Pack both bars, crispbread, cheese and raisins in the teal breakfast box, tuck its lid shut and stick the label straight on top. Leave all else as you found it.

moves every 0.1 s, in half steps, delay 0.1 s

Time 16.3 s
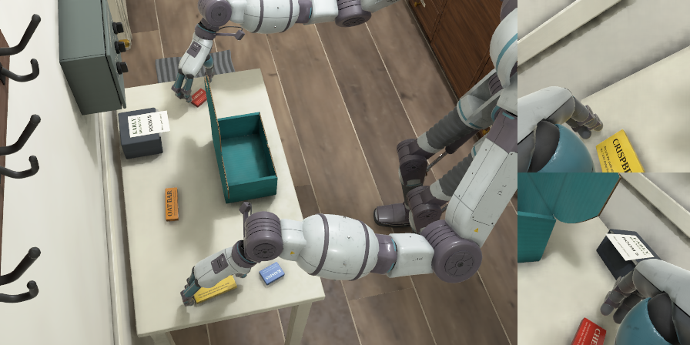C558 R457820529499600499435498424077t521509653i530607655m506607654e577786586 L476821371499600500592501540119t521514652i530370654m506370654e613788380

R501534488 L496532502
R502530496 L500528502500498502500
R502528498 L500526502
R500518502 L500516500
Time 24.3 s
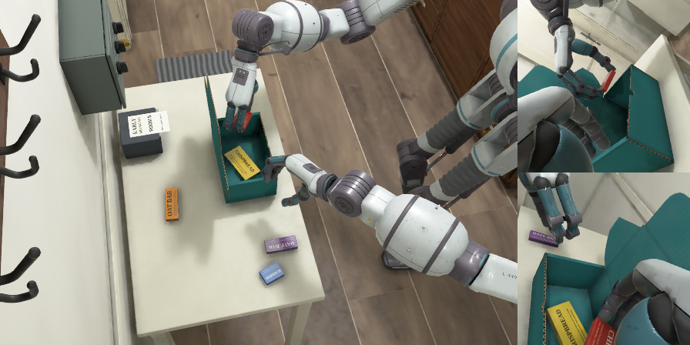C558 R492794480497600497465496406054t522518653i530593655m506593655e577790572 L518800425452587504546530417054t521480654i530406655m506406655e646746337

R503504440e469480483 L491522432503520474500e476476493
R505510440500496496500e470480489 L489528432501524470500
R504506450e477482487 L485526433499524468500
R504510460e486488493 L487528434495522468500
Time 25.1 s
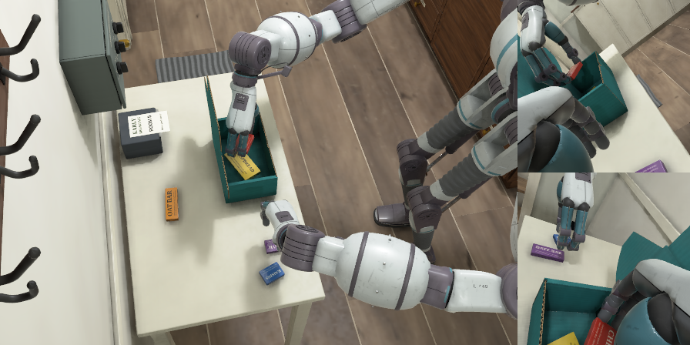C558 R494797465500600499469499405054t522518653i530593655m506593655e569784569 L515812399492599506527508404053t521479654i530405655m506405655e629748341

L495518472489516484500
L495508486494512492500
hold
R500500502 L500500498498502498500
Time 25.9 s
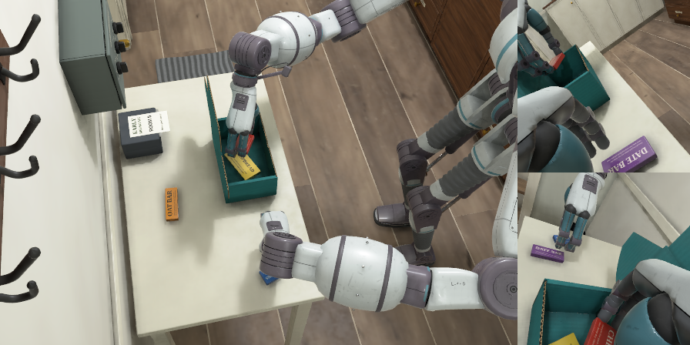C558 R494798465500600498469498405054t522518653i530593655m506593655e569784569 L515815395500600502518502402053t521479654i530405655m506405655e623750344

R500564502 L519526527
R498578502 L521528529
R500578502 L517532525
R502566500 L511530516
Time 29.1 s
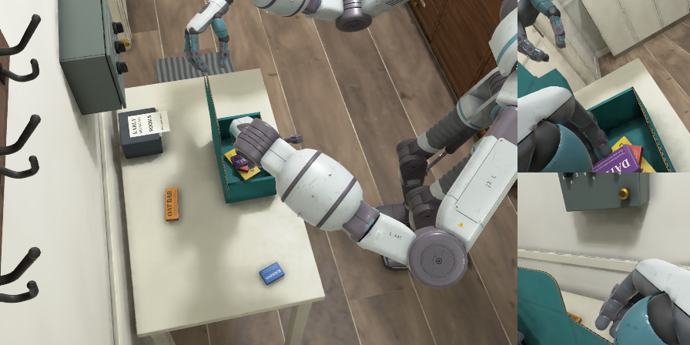C558 R470768509520574436406494465028t522533653i530582655m506583654e578788583 L495795456499600501537502407030t522471653i530420654m506420654e592761367

R476514497483530485500 L486514557
R488512495484528491500 L493510534
R496508496486522497500 L497502514
R500504496490516498500 L500502504
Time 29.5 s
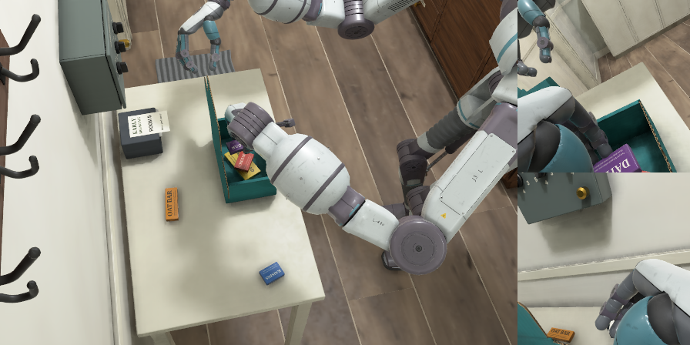C558 R466770508513564425401500483028t522533653i530582655m506583654e582792579 L493797465499600502537502407030t522471653i530420654m506420654e588763373

R500502498494510498500
R502504498496506500500
hold
hold
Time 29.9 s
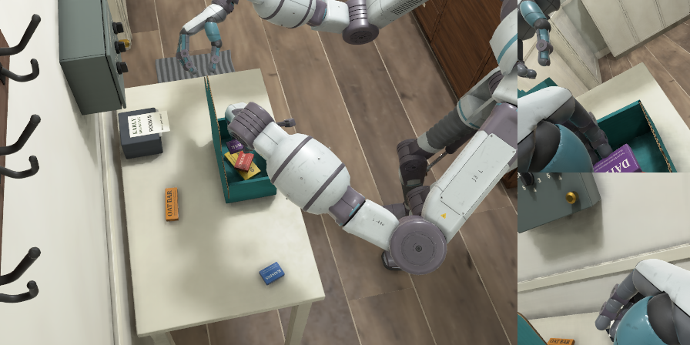C558 R466771508509562422401500488028t521533653i530582655m506583654e584794577 L493797465499600502537502407030t522471653i530420654m506420654e588763373

hold
hold
L500514500
L502532500
L504556502
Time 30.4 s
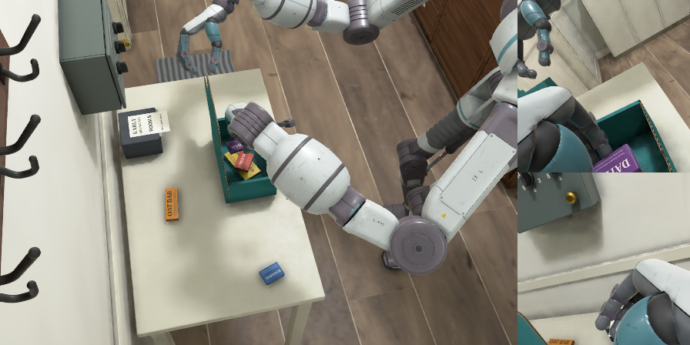C558 R466771508509562422401500488028t522533653i530582655m506583654e584794577 L493799465499600502537502407030t522471653i530420654m506420654e589764373

L504572502
L502570502
L502558500
L500542500500500500500
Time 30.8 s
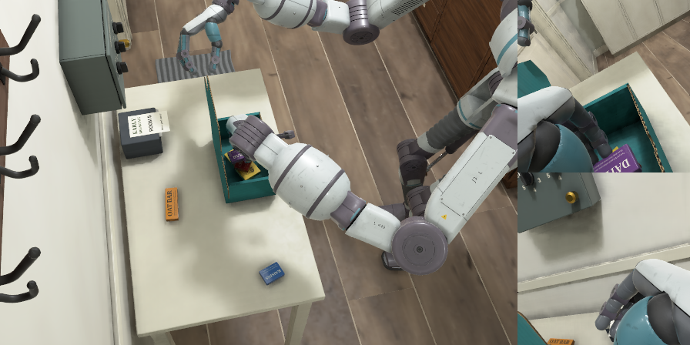C558 R466771508509562422401500488028t522533653i530582655m506583654e584794577 L494812465499600502537502407030t522471653i530420654m506420654e592769375

L502534500t501482496i500511497m500507498
L500520500t500494499i500504499m500502499
L500510500t500501500i500499500m500499500
hold
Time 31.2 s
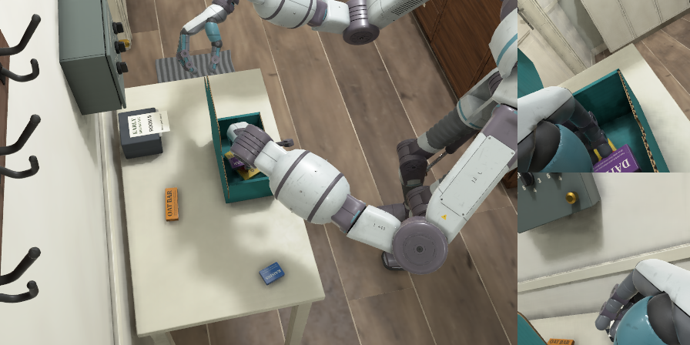C558 R466771508509562422401500488028t522533653i530582655m506583654e584794577 L494818465500600502537502407032t522472653i530420654m506420655e592771376

L500500500i500499500m500499500
L500486500t500501500m500499500
L500466498t500503500i500497500m500497500e492482488
L502442492t500506500i500491500m500492500
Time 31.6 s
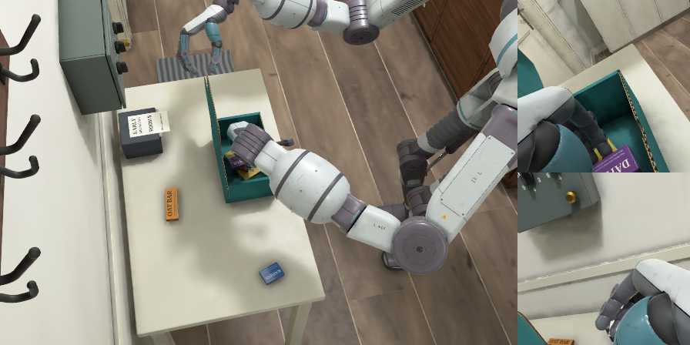C558 R466771508509562422401500488028t522533653i530582655m506583654e584794577 L494815465499600502537502407036t522474653i530417654m506417655e592769375

L507430482502496500500i500491500m500490500
L516426461506496502500t500502500m500493500
L521426437510496502500t500499500
L525428421512496501500i500499500
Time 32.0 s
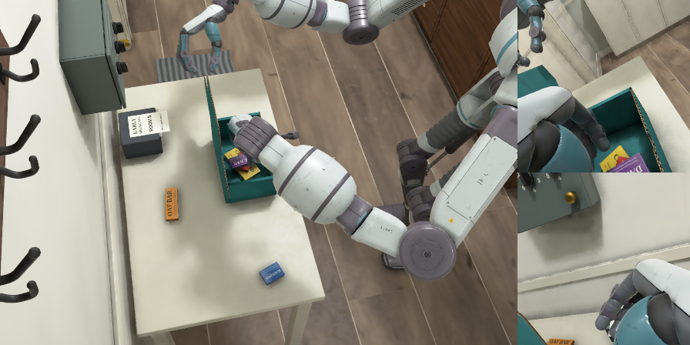C558 R466771508509562422401500488028t522533653i530582655m506583654e584794577 L497800458498600505539505408049t521478653i530408654m506408655e596764367

L523428417512498501500t499500500i500498500m500499500
L519430417510498500500t500502500i500496500m500497500
L515432417510498498500i500497500
L506432416510496498500t500502500
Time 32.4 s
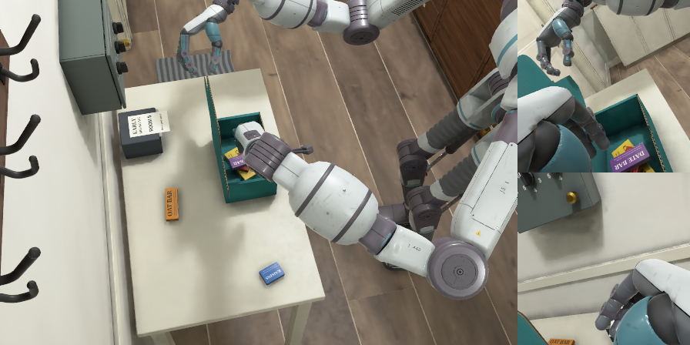C558 R466771508509562422401500488028t522533653i530582655m506583654e584794577 L501785441497599512541513410053t521478653i530405654m506405655e605756355

L498434414510496496500
L484436413510494492500
L468442415509490488500
L443458422507484484500
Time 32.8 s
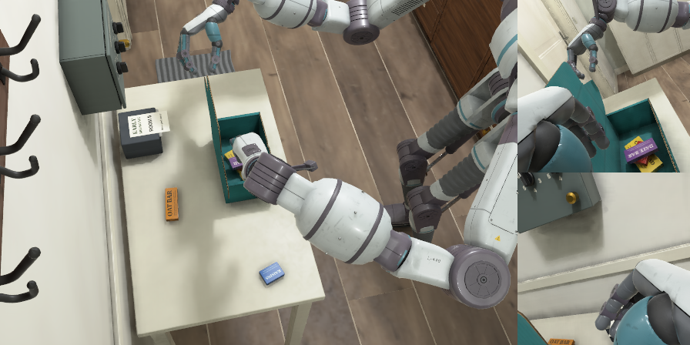C558 R466770508509562422401499488028t522533653i530582655m506583654e584794577 L498772424500598520546517413054t521479653i530405654m506405655e608749350

L423478433503478482500e453478514
L410504452501472484500e445486524
L405526468497466486500
L407550488496464490500
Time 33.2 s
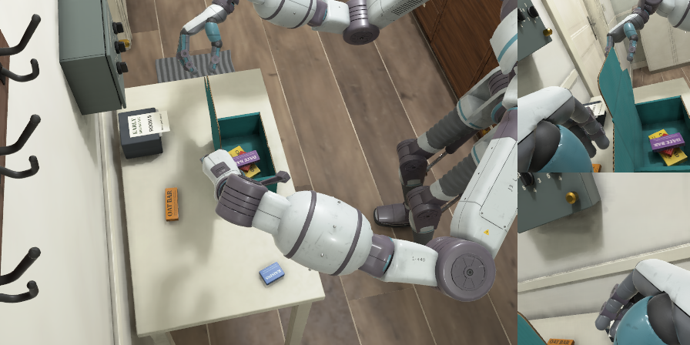C558 R466771508509562422401500488028t522533653i530582655m506583654e584794577 L482771413508597523563513424054t521479653i530405654m506405655e597747355

L410562500492462496500
L416572508490462498500
L422576513490462500500
L427580517490464502500
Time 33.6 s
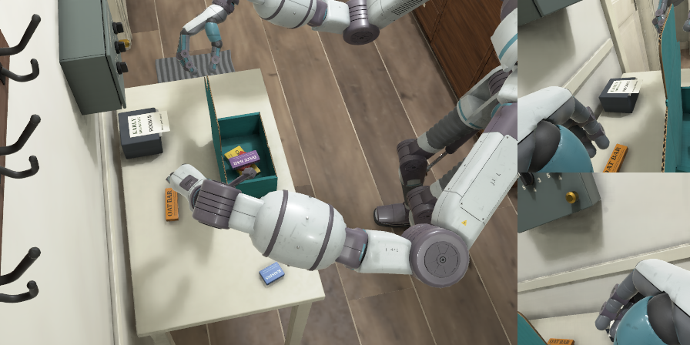C558 R466771508509562422401500488028t522533653i530582655m506583654e584794577 L464785413507598521581507442054t521479653i530405654m506405655e588750363

L429584521488464503500
L431584523488464503500
L435584525488464501500e466520545
L441582525488464501500
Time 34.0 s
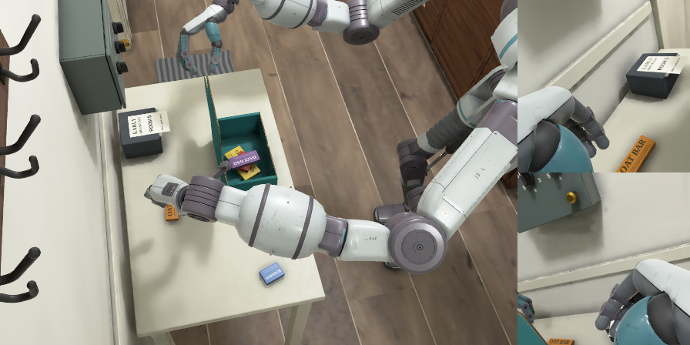C558 R466771508509562422401500488028t522533653i530582655m506583654e584794577 L450802417503599516593502464054t521479653i530405654m506405655e581755372

L449572524488468503500
L467554521492476502500
L485534515494484502500
L496516506
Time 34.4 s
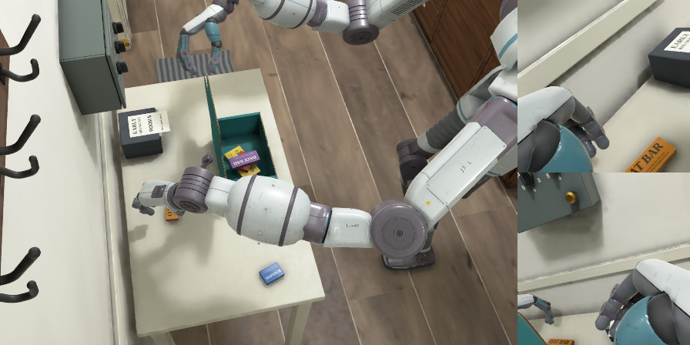C558 R465771508509562422401500488028t522533653i530582655m506583654e584794577 L442813420502599511598500481054t521479653i530405654m506405655e577758380

L500506504
L500500502500500502500
L500502502
L498502502
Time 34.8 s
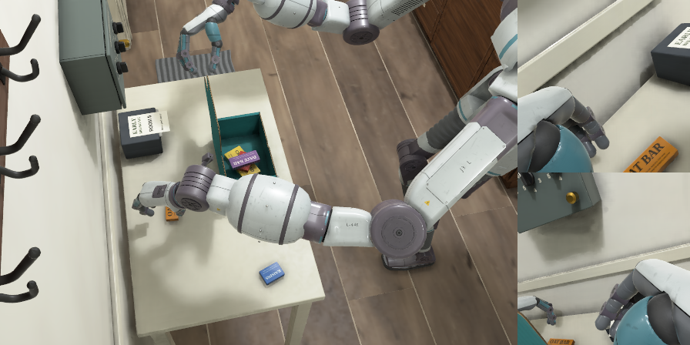C558 R466771508509562422401500488028t522533653i530582655m506583654e584794577 L442814420501599511598501482054t521479653i530405654m506405655e577759380

L500508510
L503516522500498500500
L505526532
L503528534
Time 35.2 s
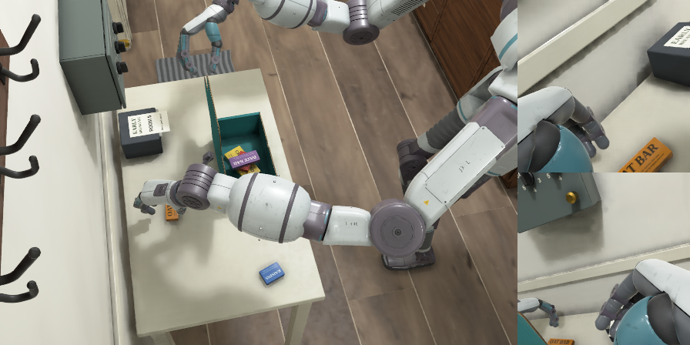C558 R466771508509562422401500488028t522533653i530582655m506583654e584794577 L443817424501599511599501483054t521479653i530405654m506405655e577761382

L503530526
L503532516
L500530506
L500526502500498502500t500498500i500501500m500502500
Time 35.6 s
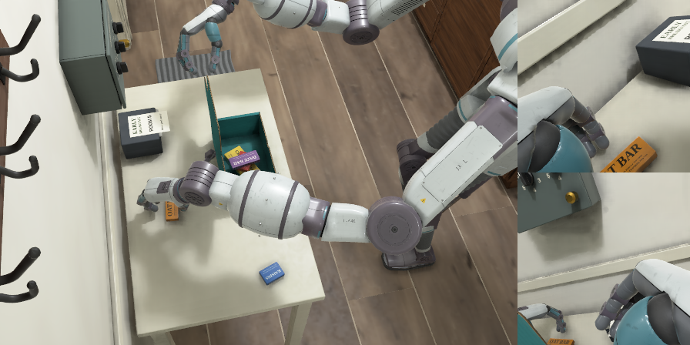C558 R466771508509562422401500488028t522533653i530582655m506583654e584794577 L443823428501599511599501483054t521479653i530405654m506405655e577764385

L500516500t500494500i500505500m500506500
L502510500
L500504500t500495500i500505500m500506500
Lt500496500i500504500m500506500
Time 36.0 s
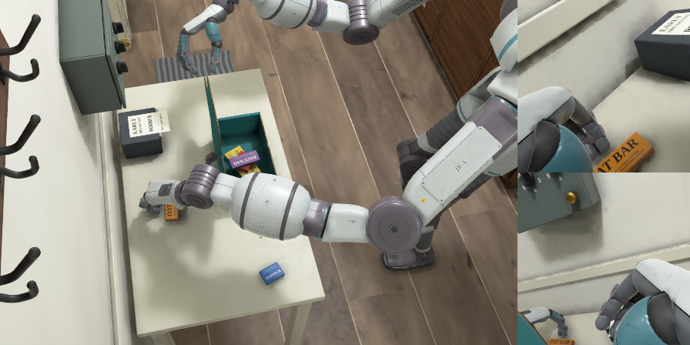C558 R466770508509562422401500488028t522533653i530582655m506583654e584794577 L443825428499599511599502484043t521474653i530410654m506411655e578765385

Lt500496500i500504500
Lt500496500i500504500m500505500
Lt500496500i500504500m500505500
L502500500t500501500i500505500m500505500
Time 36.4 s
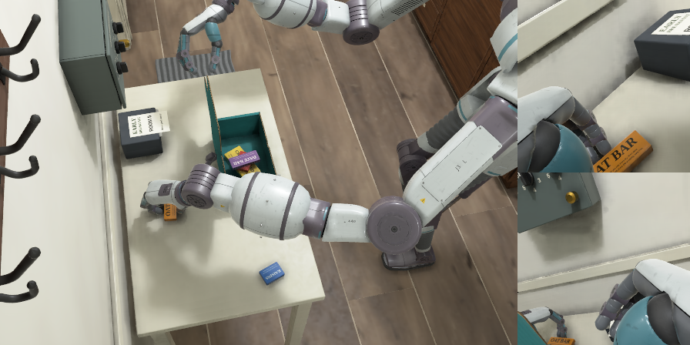C558 R466771508509562422401500488028t522533653i530582655m506583654e584794577 L443825428499599511599502484034t521470653i530414655m506417655e578765385

L502486496500500498500t500501500i500499500m500505500
L506470490500498494500m500505500
L519464469503492486500m500505500
L538472446505486476500m500505500e507472466
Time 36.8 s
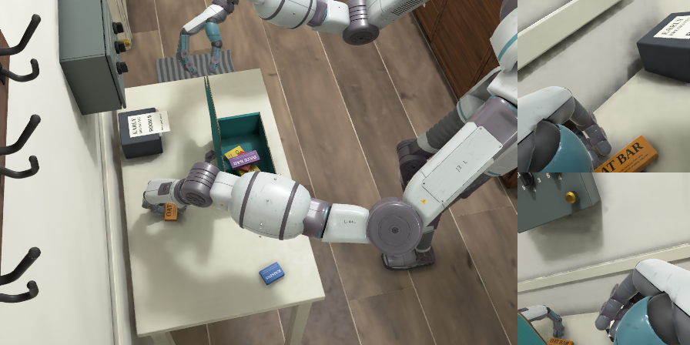C558 R466770508509562422401500488028t522533653i530582655m506583654e584794577 L445821426503599511599498486032t521471653i530413655m506423655e578763383

L557476430509480470500m500505500
L569472425511478470500m500506500
L583474430511474474500m500506500
L592470442509472478500m500506500
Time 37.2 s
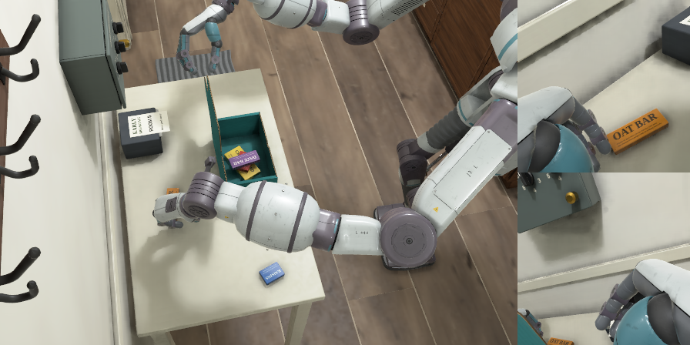C558 R466771508509562422401500488028t522533653i530582655m506583654e584794577 L459816412520596520598480501029t521471653i530413655m506430655e584759372

L600466458507470486500m500506500
L607464471506468494500t501489498i500506499m500502498e591486422
L614464489502466500500t500497500i500501500m500502500
L614460505498466504500t500496500i500504500m500501500
